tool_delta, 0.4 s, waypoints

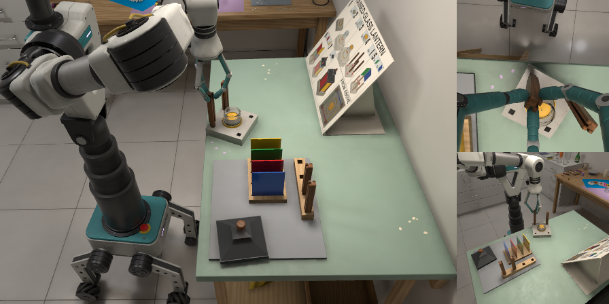R -84 707 901, -2 100 1, 46 0 89, 15, tips 0 -13 198, 13 7 198, -12 7 198. Base. Camera 1705, -3 72 69, 100 4 0

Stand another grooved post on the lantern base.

R499500519500500500485t500502500i496498498m504498499 B500500500
